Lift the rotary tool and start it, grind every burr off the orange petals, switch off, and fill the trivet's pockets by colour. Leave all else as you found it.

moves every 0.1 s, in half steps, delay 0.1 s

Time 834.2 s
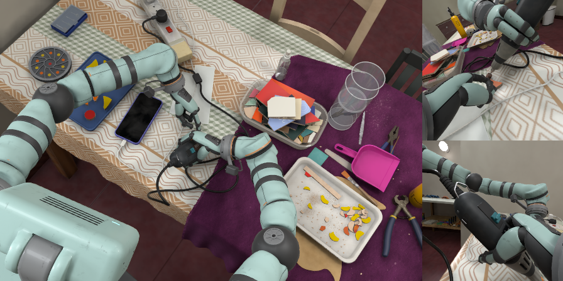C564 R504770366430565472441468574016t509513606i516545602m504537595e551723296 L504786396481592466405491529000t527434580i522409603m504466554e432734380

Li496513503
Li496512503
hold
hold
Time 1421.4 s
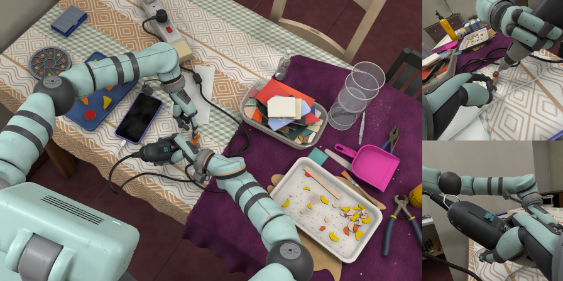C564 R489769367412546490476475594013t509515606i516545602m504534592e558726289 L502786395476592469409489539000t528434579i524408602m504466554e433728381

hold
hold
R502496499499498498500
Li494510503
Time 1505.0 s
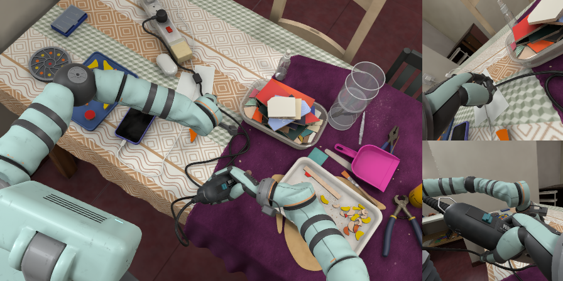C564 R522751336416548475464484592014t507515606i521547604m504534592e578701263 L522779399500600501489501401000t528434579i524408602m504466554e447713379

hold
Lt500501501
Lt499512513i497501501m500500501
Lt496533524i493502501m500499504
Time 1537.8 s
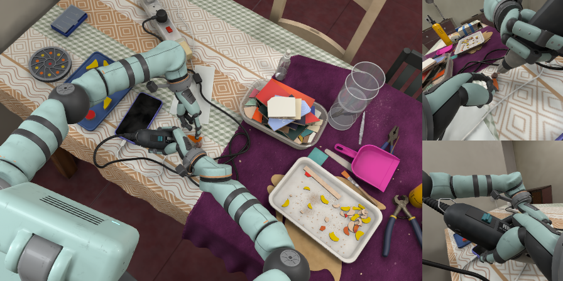C564 R487770376411544514507482598014t508514606i521547604m504534592e557731287 L505786396474592471413490548000t528435580i524408601m504466554e441730378

R502496499 Li494511504
R502496499500498500500
hold
R502496499 Li494510503
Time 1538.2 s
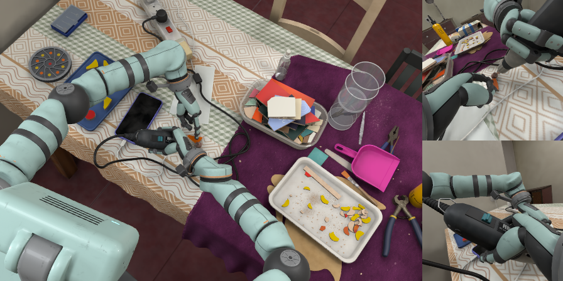C564 R487770376411544514506482598014t508514606i521547604m504534592e557731288 L505786396474592471413491548000t528435580i524408603m504466554e441730378

hold
R502496499500498500500
R502496499
R502496499
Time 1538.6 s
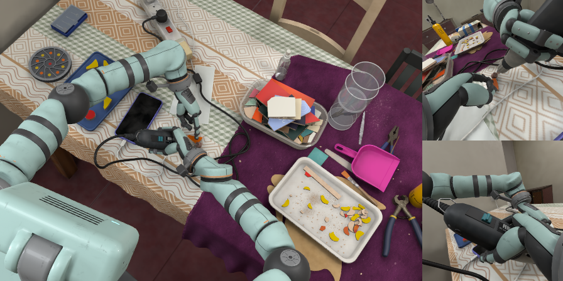C564 R487770376411543513506482598014t508514606i521547604m504534592e557731288 L505786396474592471413491548000t528435580i524408603m504466554e441730378

R502496499502498499500
hold
R502496499499498498500 Li494510502
hold
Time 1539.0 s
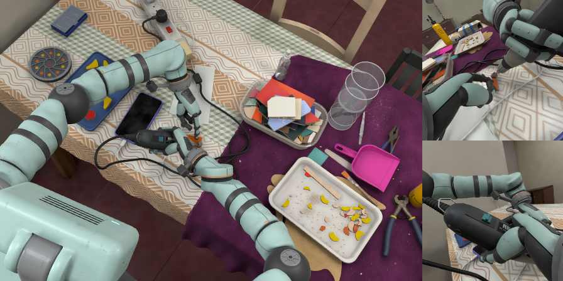C564 R487770376411544513505482598014t508514606i521547604m504534592e558731288 L505786396474592471413491548000t528435580i524408603m504466554e441730378

R502496499500498500500
R503498497500496500500 Li494511502
hold
R502496499
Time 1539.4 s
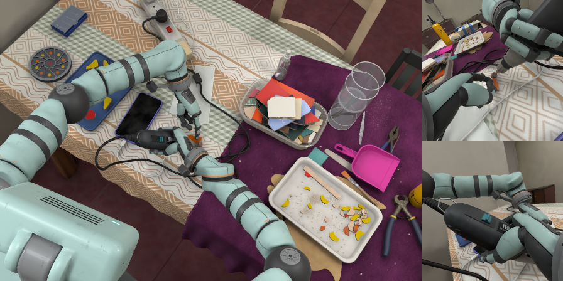C564 R487770375411544511504482598014t508514606i521547604m504534592e558730288 L505786396474592471413491548000t528435580i524408602m504466554e441730378

Li494510503
R500496497500498500500
hold
R502496499500498500500
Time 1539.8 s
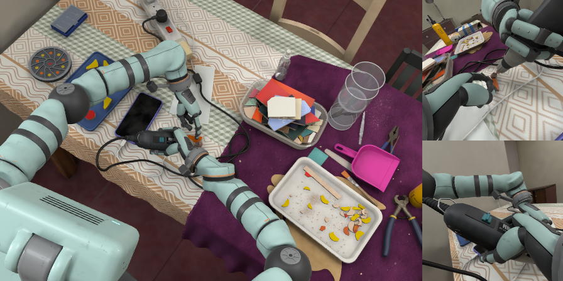C564 R487770375411544511503482598014t507514606i521547604m504534592e558729288 L505786396474592471413490548000t528435580i524408601m504466554e441730378

hold
Li494511504
hold
hold
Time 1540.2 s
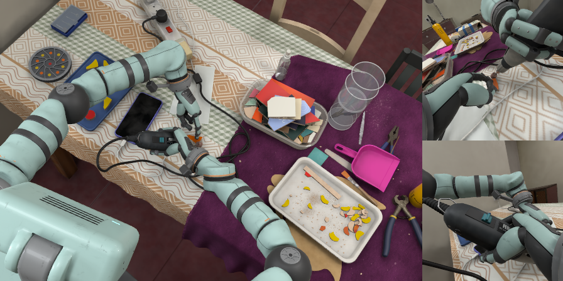C564 R488770375411543510502482598014t507514606i521547604m504534592e558729288 L505786396474592471413490548000t528435580i524408602m504466554e441730378

hold
R502496499502498499500
hold
R502496499500498500500
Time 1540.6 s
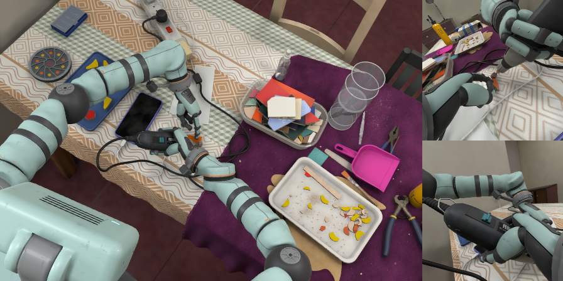C564 R488770375411544510502482598014t508514606i521547604m504534592e558729288 L505786396474592471413491548000t528435580i524408602m504466554e441730378

hold
R500498497499498498500
hold
R502496499500498500500
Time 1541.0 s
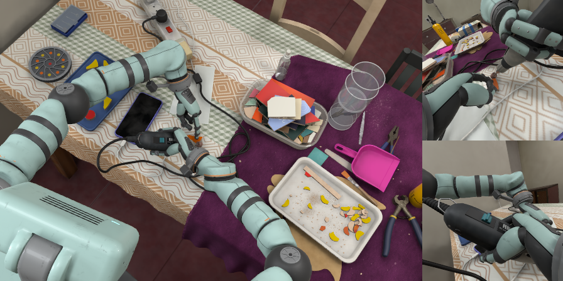C564 R488770375411544509501482598014t508514606i521547604m504534592e558729288 L505786396474592471413491548000t528435580i524408602m504466554e441730378

hold
R502496499500498500500
R502496499
R502496499502498499500
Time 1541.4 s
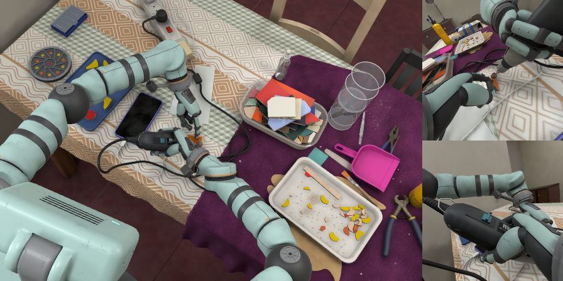C564 R488770374410544508500482598014t508514606i521547604m504534592e558728288 L505786396474592471413491548000t528435580i524408602m504466554e441730378

hold
R502496499500498500500
hold
R502496499500498500500
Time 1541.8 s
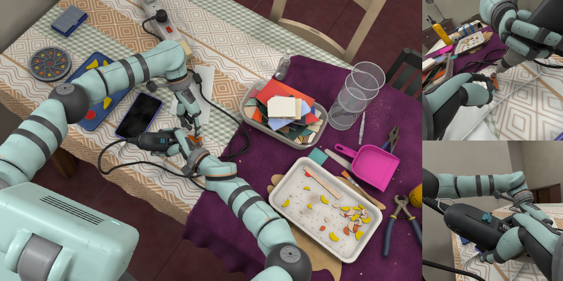C564 R488770374410544507499482598014t508514606i521547604m504534592e558728289 L505786396474592471413491548000t528435580i524408602m504466554e441730378

hold
R502496499499498498500
Li494510502
R502496499502498499500
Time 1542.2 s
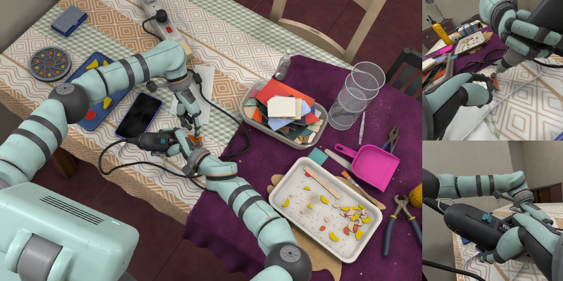C564 R488770374410544506498483598014t508514606i521547604m504534592e558727289 L505786396474592471413491548000t528435580i524408602m504466554e441730378

hold
R502498499500498500500 Li494511503
Li494512503
R502496499500498500500
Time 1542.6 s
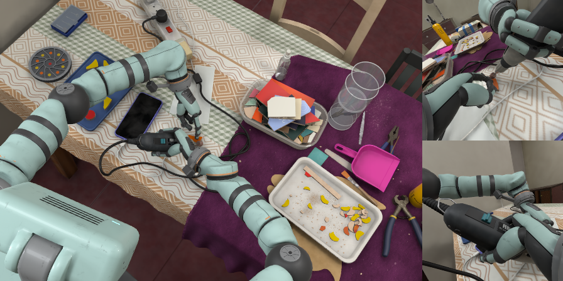C564 R488770374410544506497482598014t507514606i521547604m504534592e557727289 L505786396474592471413491548000t528435580i524408602m504466554e441730378

hold
R502496499500498500500
R500496497 Li494512504
R500496497499498498500
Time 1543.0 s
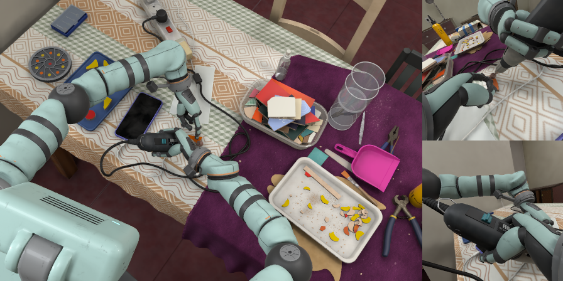C564 R488770374410544505497482598014t507514606i521547604m504534592e557727289 L505786396474592471413491548000t528435580i524408602m504466554e441730378

hold
R502496499500498500500 Li494510503
hold
hold
